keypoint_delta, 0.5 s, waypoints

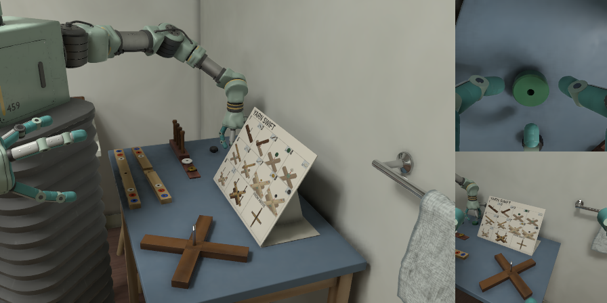R -271 308 661, 75 7 65, 58 39 -71, 142, tips 0 -82 147, 71 41 147, -71 41 147. L 38 652 1460, 0 100 0, -17 0 -99, 64, tips 0 41 146, 34 -20 146, -35 -20 146. Base. Camera 1477, 1 42 91, 100 -2 0

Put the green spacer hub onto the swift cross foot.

R500500500501500500501500500 L501526500t500499500i500500500m500500500 B500500500
